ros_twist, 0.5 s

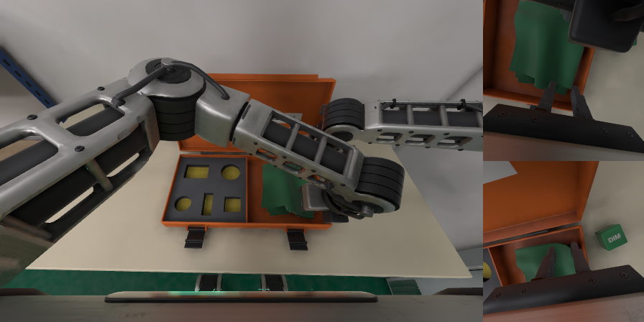R 407 -177 53, 26 0 -97, -1 -100 0, 30. L 283 -174 54, 26 0 -96, -2 -100 0, 30. Base. Head 0 54. Camera 113 0 465, 59 0 -81, 0 -100 0

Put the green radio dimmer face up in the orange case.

right_twist: {linear: {x: -0.031, y: -0.089, z: 0.050}, angular: {x: -0.01, y: 0.24, z: 0.22}}
right_gripper: {position: 0.048}
left_twist: {linear: {x: 0.009, y: 0.131, z: 0.053}, angular: {x: -0.02, y: 0.06, z: 0.40}}
left_gripper: {position: 0.036}
cmd_vel: {linear: {x: 0.000, y: 0.000}, angular: {z: 0.000}}
head: {pan: 0.00, tilt: 0.00}
